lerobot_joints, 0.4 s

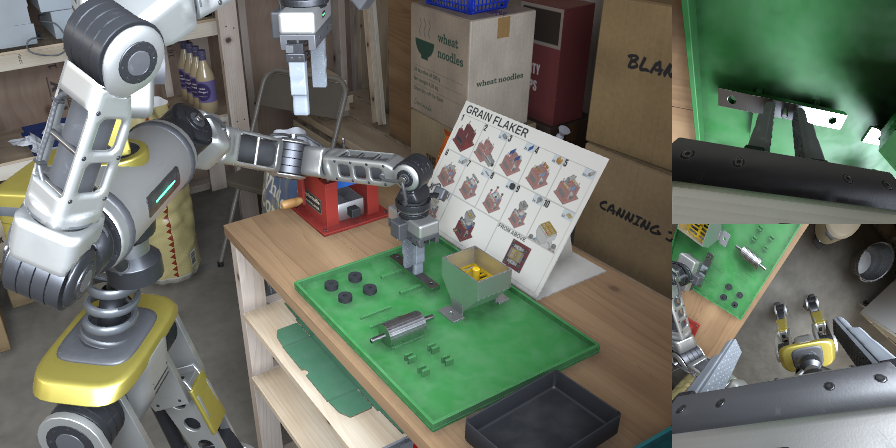R joints 157 -4 -119 61 -19 103 -125, 339 39 506, 0 0 -100, 0 -100 0, 110. L joints 40 52 -40 91 -119 96 64, 457 349 38, 0 0 -100, 65 -76 0, 22. Torso joints 448. Base. Camera 564 -904 817, -18 86 -48, 98 18 -5
{"right_j1.pos": 156.7, "right_j2.pos": -4.1, "right_j3.pos": -118.9, "right_j4.pos": 60.6, "right_j5.pos": -18.8, "right_j6.pos": 103.4, "right_j7.pos": -125.1, "right_grip.pos": 100, "left_j1.pos": 40.0, "left_j2.pos": 51.9, "left_j3.pos": -39.8, "left_j4.pos": 90.7, "left_j5.pos": -118.6, "left_j6.pos": 96.3, "left_j7.pos": 64.2, "left_grip.pos": 20, "t1.pos": 448.0, "forward.pos": 0.0, "left.pos": 0.0, "turn_left.pos": 0.0}

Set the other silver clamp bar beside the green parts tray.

{"right_j1.pos": 156.7, "right_j2.pos": -4.1, "right_j3.pos": -118.9, "right_j4.pos": 60.6, "right_j5.pos": -18.8, "right_j6.pos": 103.4, "right_j7.pos": -125.1, "right_grip.pos": 100, "left_j1.pos": 40.1, "left_j2.pos": 52.2, "left_j3.pos": -39.7, "left_j4.pos": 91.1, "left_j5.pos": -118.3, "left_j6.pos": 96.7, "left_j7.pos": 64.4, "left_grip.pos": 27, "t1.pos": 448.0, "forward.pos": 0.0, "left.pos": 0.0, "turn_left.pos": 0.0}
